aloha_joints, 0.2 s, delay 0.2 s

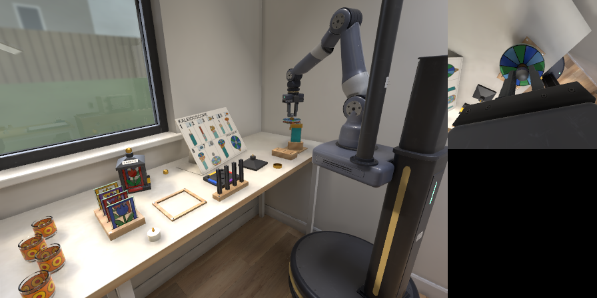R joints 0 24 98 0 58 -161, 453 -1 212, 0 0 -100, -32 -95 0, 29. Torso joints 539. Base. Camera -453 940 451, 84 -44 -33, -48 -88 -5
[0.002, 0.425, 1.702, -0.001, 1.013, -2.813, 0.26, 0.539, 0.000, 0.000, 0.000]

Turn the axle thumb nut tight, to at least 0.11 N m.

[0.001, 0.426, 1.699, -0.001, 1.016, -2.864, 0.16, 0.539, 0.000, 0.000, 0.000]
